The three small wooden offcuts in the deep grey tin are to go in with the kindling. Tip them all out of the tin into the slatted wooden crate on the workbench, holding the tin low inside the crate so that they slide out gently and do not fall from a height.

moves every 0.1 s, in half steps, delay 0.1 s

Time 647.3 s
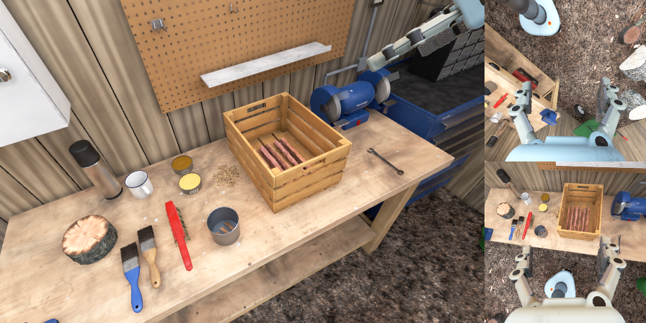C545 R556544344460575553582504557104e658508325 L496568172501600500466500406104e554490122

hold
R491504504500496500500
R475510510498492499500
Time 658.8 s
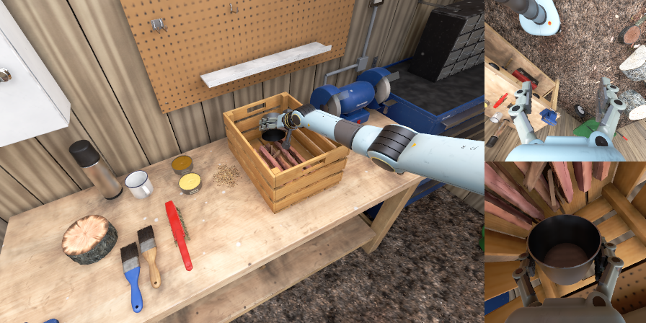C545 R521663459460566564409461484096e582605355 L495568172500600500466500406104e554490122

R504498507518490486500
R504498507516490488500
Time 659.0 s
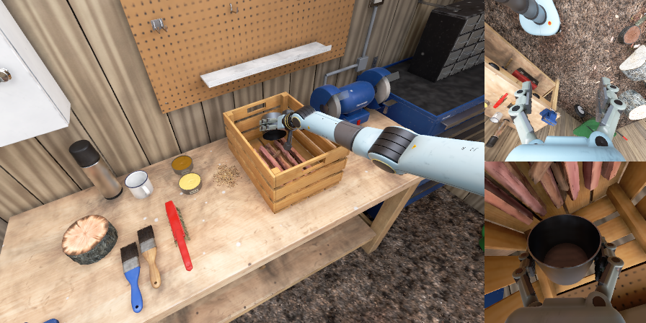C545 R521663459461564566408466479096e582606355 L496568172500600500466500406104e554490122

R503498505513492491500
R503498503510496494500
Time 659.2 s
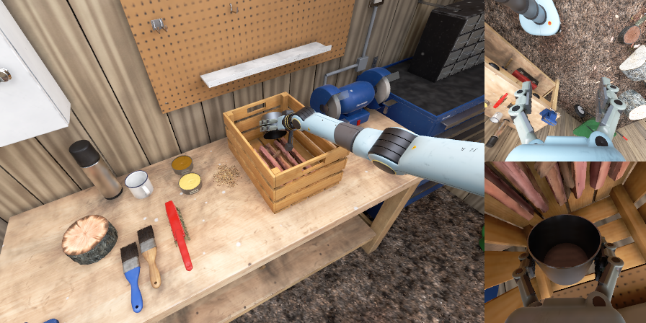C545 R521663460462562568408472474096e582606355 L495568172500600500466500406104e554490122

hold
R500498500502498499500
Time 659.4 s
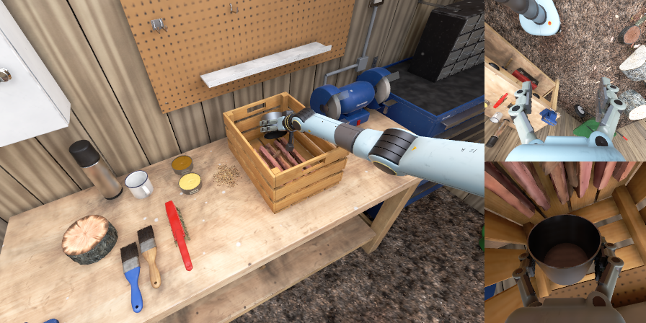C545 R522663460462561570408473473096e583607354 L496568172500600500466500406104e554490122

hold
hold
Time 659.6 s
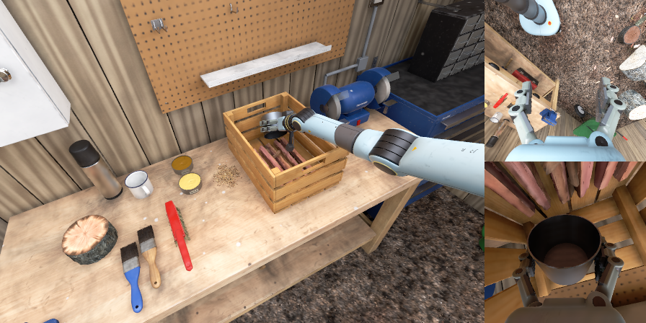C545 R522663460462561569408474472096e583607354 L496568172500600500466500406104e554490122

hold
R501498498495502505500
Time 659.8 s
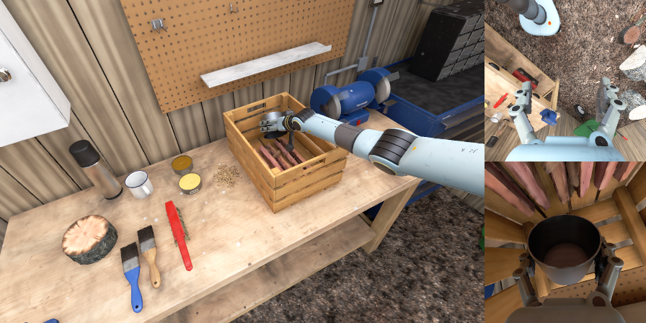C545 R521663460462561569408474472096e583607354 L495568172500600500466500406104e554490122

R497496495490506508500
R496494491484508512500
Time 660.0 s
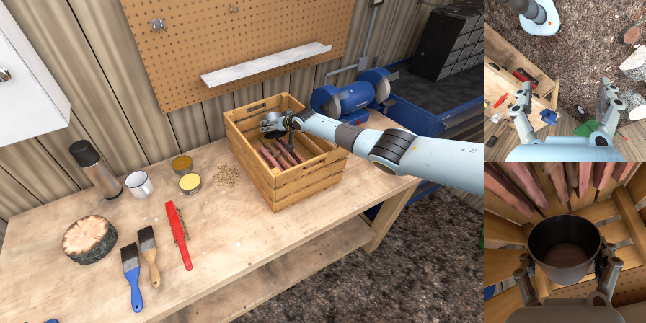C545 R521663460461562568408472473096e583607355 L496568172500600500466500406104e554490122

R493494488479510517500
R493494486474512522500
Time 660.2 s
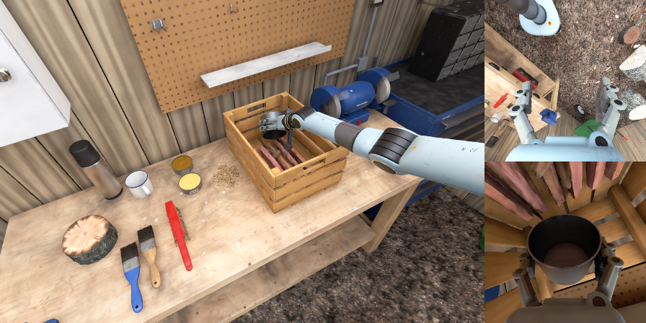C545 R521662459460564566409466478096e583606355 L495568172501600500466500406104e554490122

R491494485471514524500
R491494485473514526500
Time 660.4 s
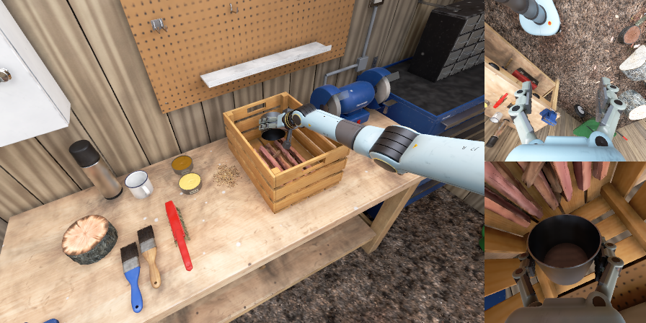C545 R520662458458567562411457486096e583605355 L496568172500600500466500406104e554490122

R489494485473514526500
R489490485475514526500
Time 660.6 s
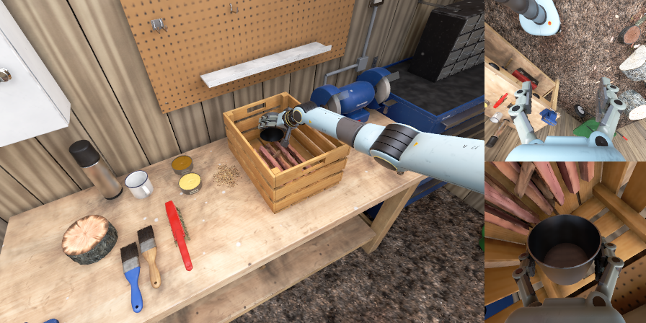C545 R519661456455569557415448495096e583605356 L495568172501600500466500406104e554490122

R489484485475514526500
R489478485475516526500
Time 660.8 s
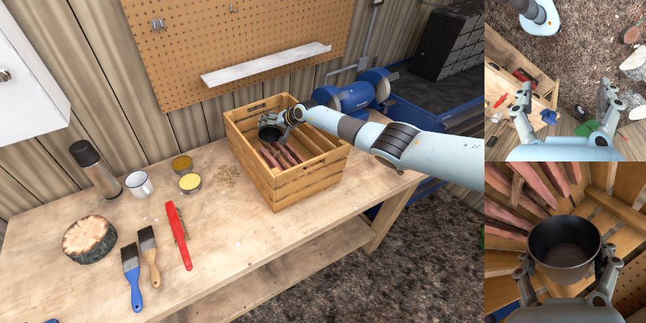C545 R518660455452569553420440505096e584604357 L495568172501600500466500406104e554490122

R488470484475516526500
R487462480475514526500
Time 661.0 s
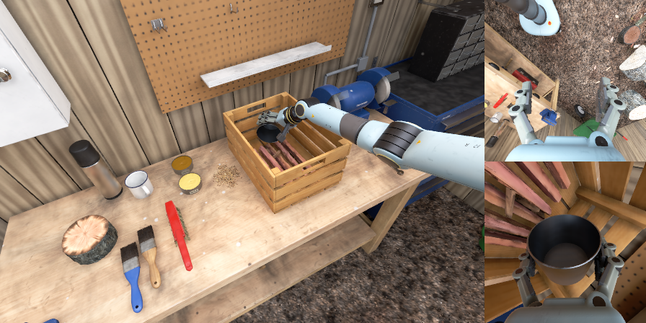C545 R516657453447569549428433517096e586604357 L496568172501600500466500406104e554490122

R486452476475514526500
R485438471471512525500
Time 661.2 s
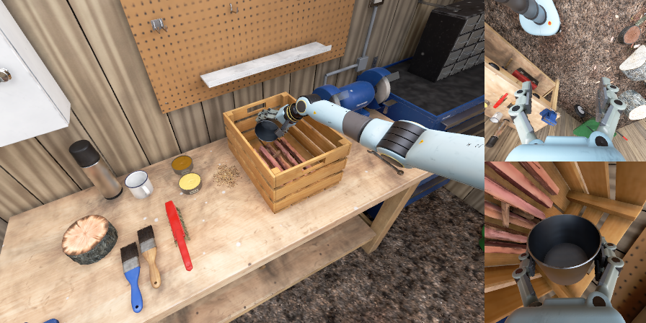C545 R515653451443569546435429527096e590604358 L495568172501600500466500406104e554490122

R481426462469512523500
R479414453468510521500
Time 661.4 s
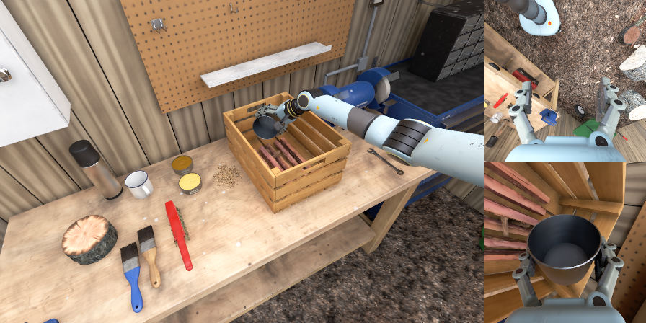C545 R513646447440568541443427538096e594603359 L496568172501600500466500406104e554490122

R476410442466510520500
R470410432466508518500
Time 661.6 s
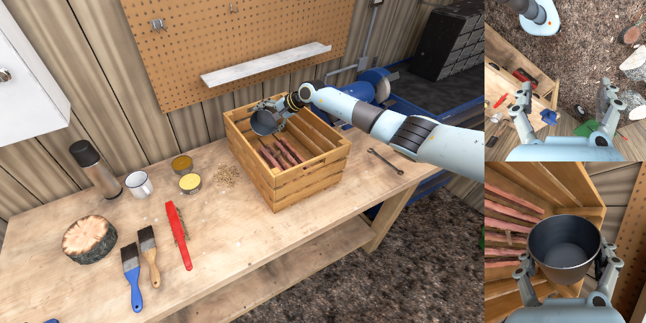C545 R511639443437569537448428545096e596602359 L496568172501600500466500406104e554490122

R466416423467506516500
R461422418470506513500
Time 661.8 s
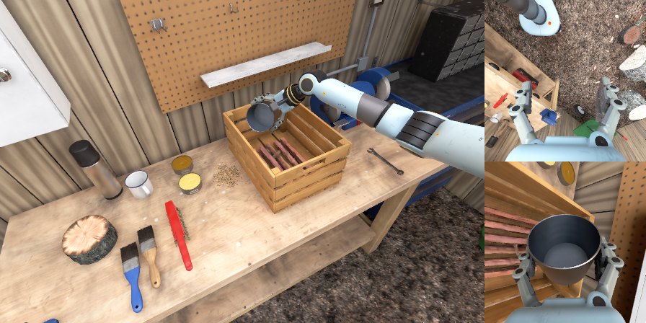C545 R508631436434569531454431555096e599600361 L496568172501600500466500406104e554490122

R457432412470506513500
R452444405470508513500
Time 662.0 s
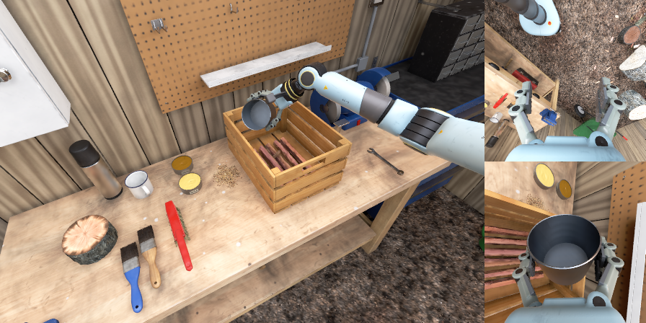C545 R503622426432569524459436565096e602599362 L496568172501600500466500406104e554490122

R448460400470508513500
R444480397472508513500
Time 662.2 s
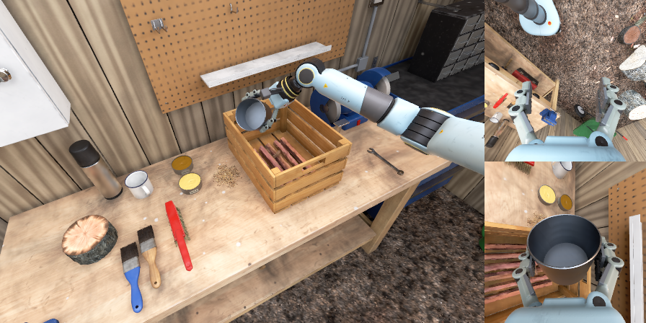C545 R500618418430568521463441571096e602599362 L496568172501600500466500406104e554490122

R444496397472508511500
R444514397474508512500
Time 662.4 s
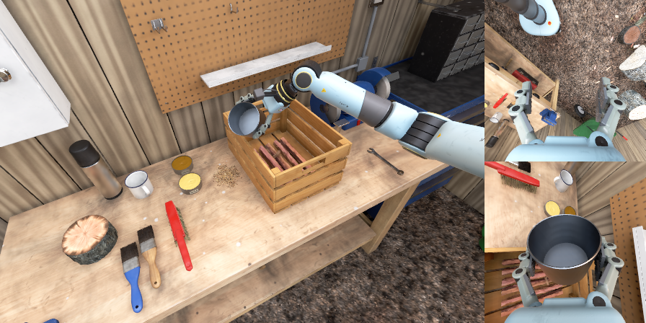C545 R494617408428567516468446578096e601601360 L496568172500600500466500406104e554490122

R446526399474508512500
R447538402476508512500
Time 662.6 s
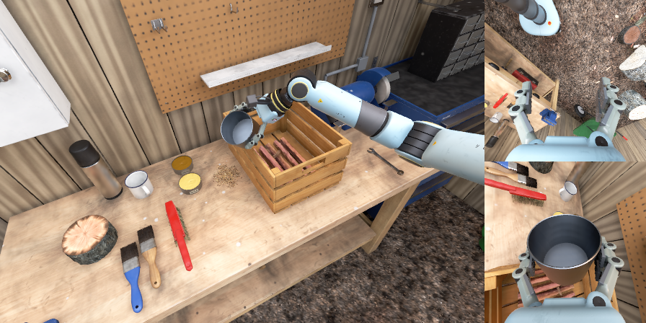C545 R488618398426566513472453584096e599605358 L495568172500600500466500406104e554490122

R450544404476508512500
R454552405478508515500
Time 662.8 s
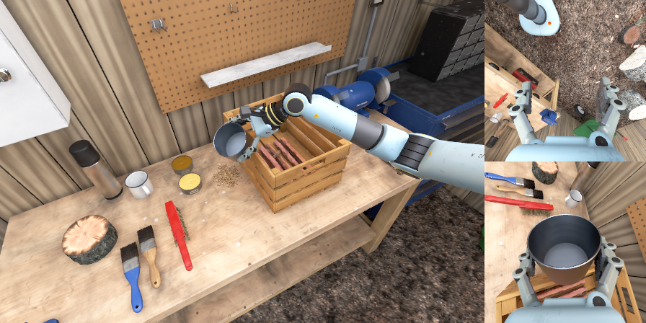C545 R482624385423563509478460589096e595614351 L496568172500600500466500406104e554490122

R456556408478510515500
R461564411478510515500
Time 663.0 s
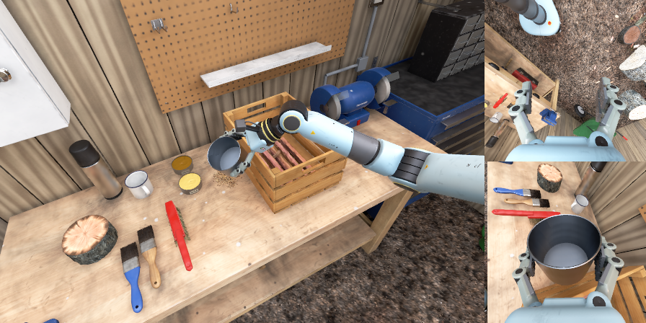C545 R477630376420560507483466593096e594621345 L495568172500600500466500406104e554490122

R464568414477510517500
R469576420477512519500
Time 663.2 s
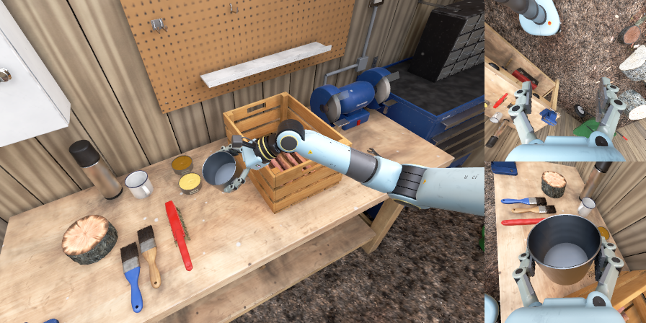C545 R474636368417556505488473596096e593627338 L495568172500600500466500406104e554490122

R474582425476514521500
R483592440476514523500
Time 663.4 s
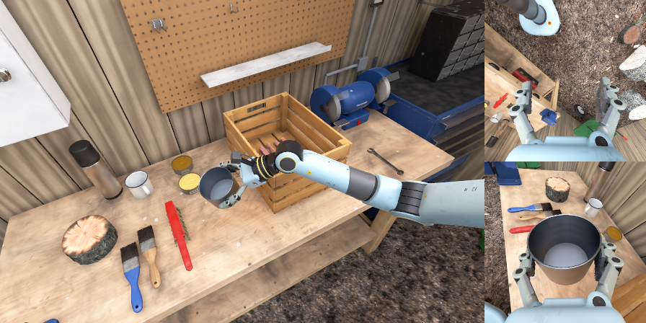C545 R471645360414550505495481598096e593633330 L495568172500600500466500406104e554490122

R491600456477514523500
R496606483478514521500
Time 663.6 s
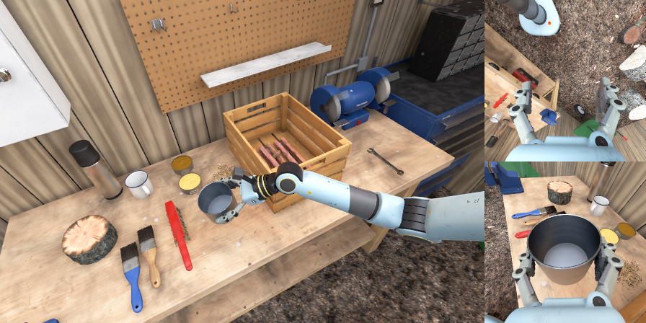C545 R469655355410543506501489599096e594638322 L495568172500600500466500406104e554490122

R499604502480512520500
R500594515486510513500
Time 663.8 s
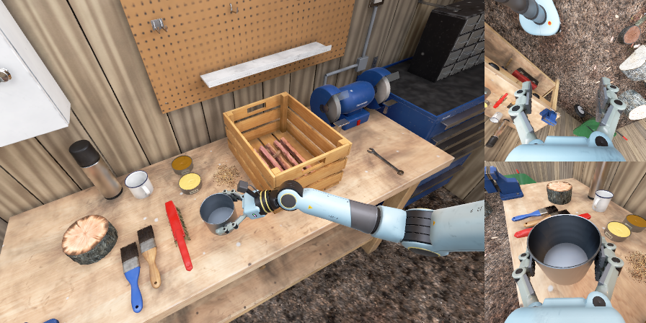C545 R469663354408539506505495600096e594639320 L496568172500600500466500406104e554490122

R500580515492508508500
R501560511
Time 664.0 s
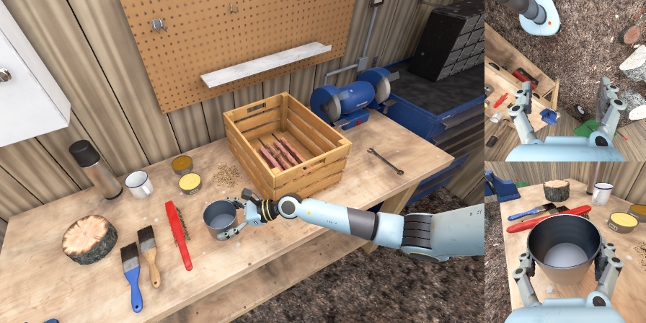C545 R469672356407535508508500600096e594640317 L496568172500600500466500406104e554490122

R503548503
R502530501
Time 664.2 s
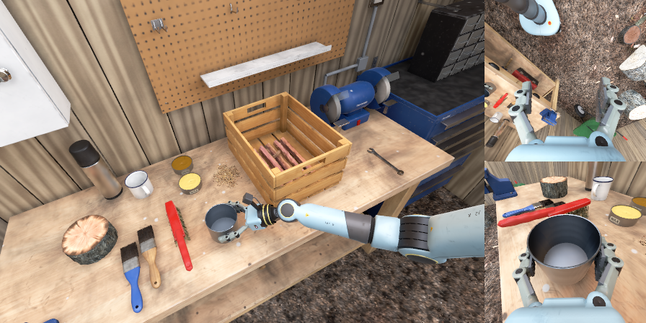C545 R469678356406534508509501600096e592640316 L495568172500600500466500406104e554490122

R500520500
R499510502
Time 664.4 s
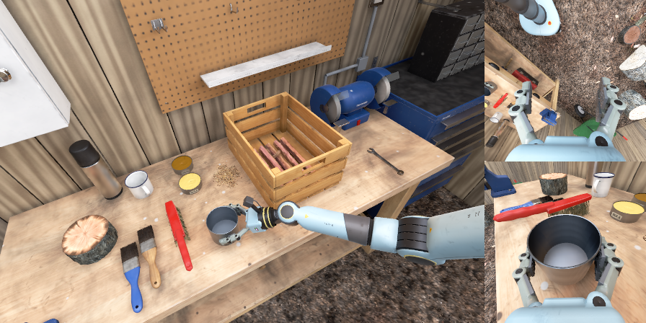C545 R469681356406534508509501600096e591640315 L496568172500600500466500406104e554490122

hold
hold
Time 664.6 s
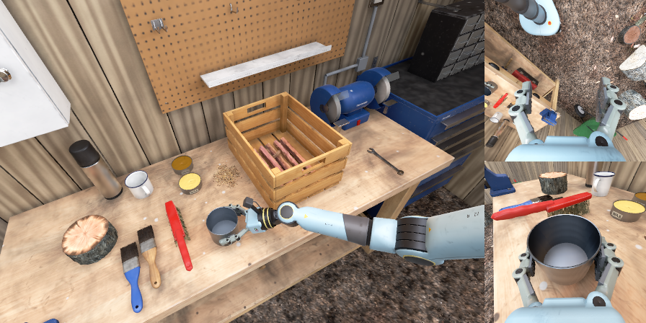C545 R469681356406534509509500600096e590640315 L496568172500600500466500406104e554490122

hold
R502500501500500500510
hold
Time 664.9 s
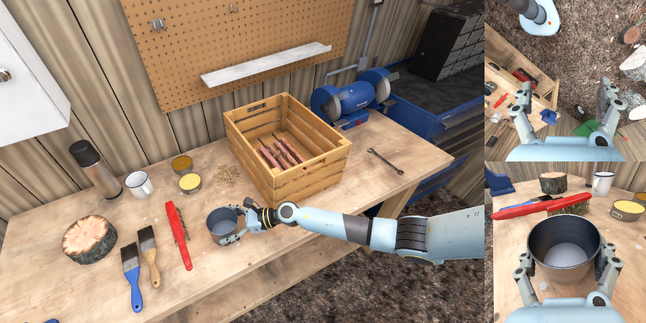C545 R469681356406534508509500600097e590640315 L496568172500600500466500406104e554490122

hold
hold
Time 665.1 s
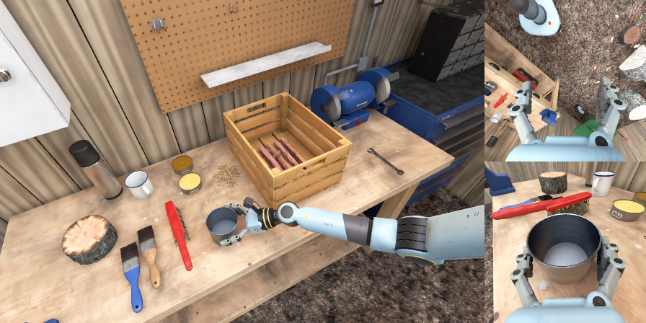C545 R469682356406534509509500600103e590640315 L496568172501600500466500406104e554490122

R507496498
R519492497499500498500
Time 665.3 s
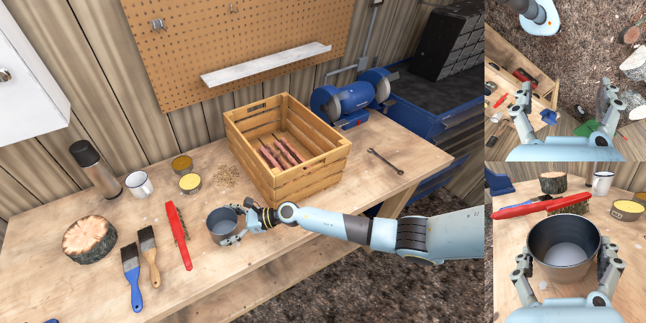C545 R469681356406534509509500600104e590640315 L496568172500600500466500406104e554490122

R534482496500500494500
R544466497499500487500
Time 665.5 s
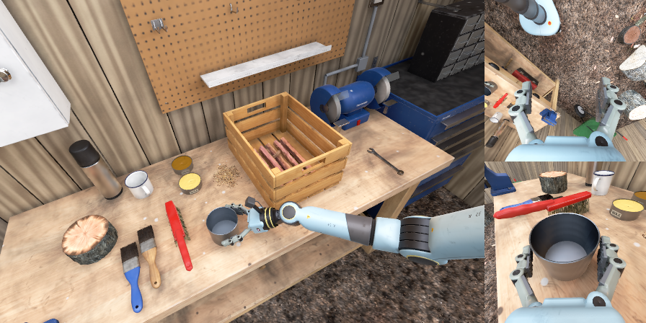C545 R471681356407535508509501600104e592640315 L495568172501600500466500406104e554490122

R547446496499498481500
R545426495497498472500
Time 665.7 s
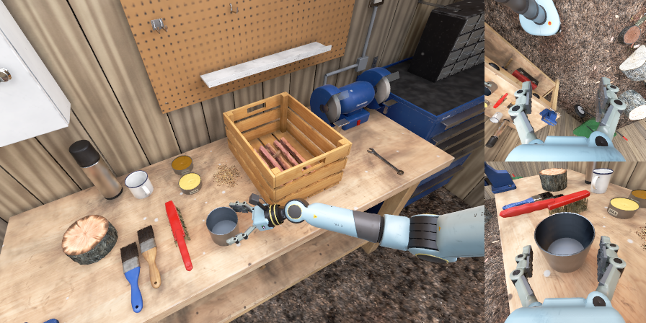C545 R476677356409540508509500600104e597640316 L496568172501600500466500406104e554490122

R540414496496500466500
R535410499497502464500
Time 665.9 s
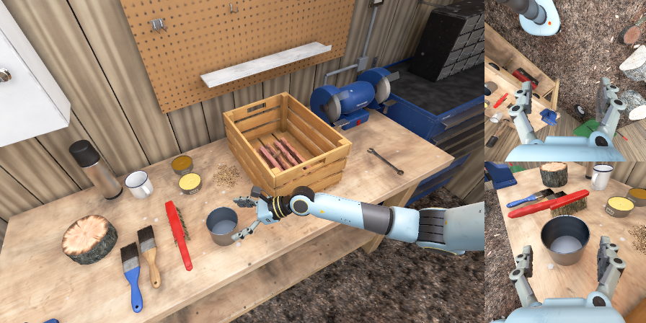C545 R481669355413549507509500600104e603639320 L496568172501600500466500406104e554490122

R529414499496500466500
R521424499498498468500
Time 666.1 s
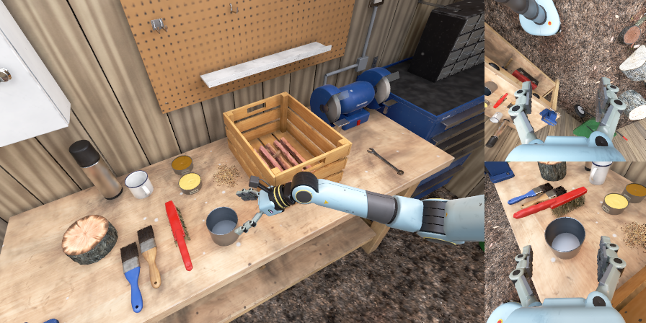C545 R484660355420559508510500600104e605637325 L496568172501600500466500406104e554490122

R515440498496498474500
R509454498497500481500
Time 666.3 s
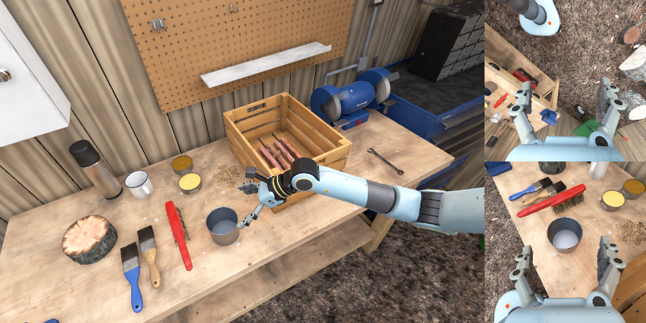C545 R486653355427567507509500600104e604634329 L496568172501600500466500406104e554490122

R507470498499500487500
hold
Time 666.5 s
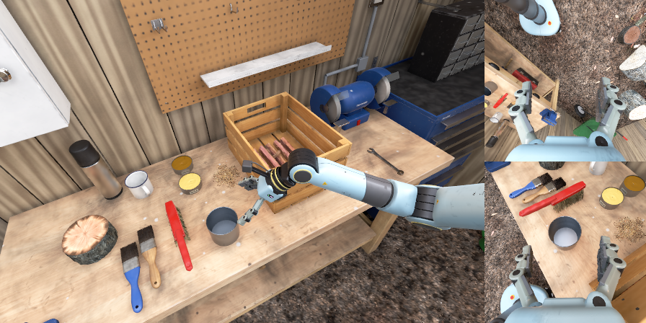C545 R487649355431572507510500599104e601632332 L495568172501600500466500406104e554490122

hold
R500500500
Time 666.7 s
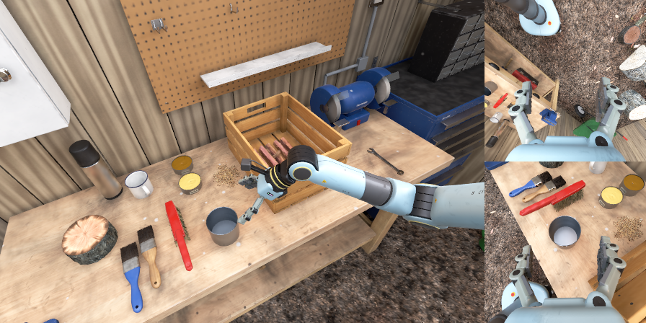C545 R488648355432573507510500600104e600632332 L496568172500600500466500406104e554490122

hold
hold
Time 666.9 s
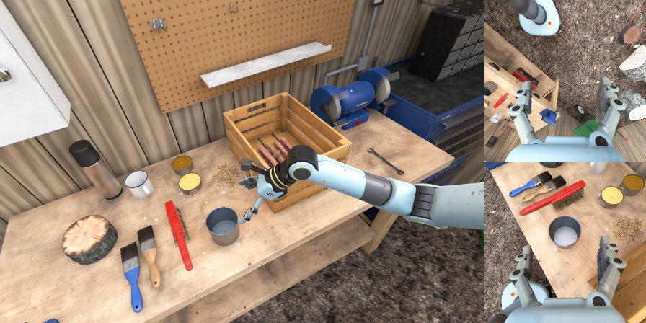C545 R487648355432573507510500600104e600632332 L496568172500600500466500406104e554490122

hold
hold
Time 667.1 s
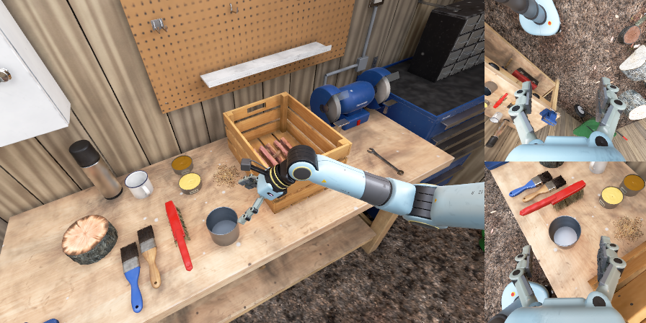C545 R487648355432573507510500600104e600632333 L496568172500600500466500406104e554490122

hold
hold
